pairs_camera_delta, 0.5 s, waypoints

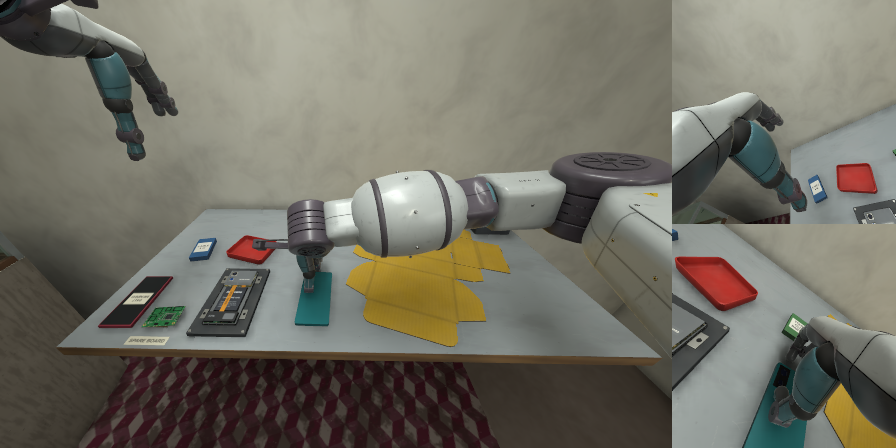R -66 143 613, 0 87 50, 2 -50 87, 31, tips 24 21 133, 25 91 135, 8 54 91. L -322 -172 391, -7 62 78, 13 78 -61, 119, tips 22 14 152, 30 -130 154, 6 -130 154. Base. Camera 1249, 0 -85 -52

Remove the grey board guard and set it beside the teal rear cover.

R: position x=-43 y=-25 z=-23 rotation rx=+1.2 ry=+0.0 rz=+0.1 grip=-4 thumb thumb_x=+0 thumb_y=+4 thumb_z=+0 index index_x=-1 index_y=+0 index_z=+0 middle middle_x=+0 middle_y=+0 middle_z=+1 | L: position x=+0 y=+0 z=+0 | base forward=+0 left=+0 turn_left=+0.0
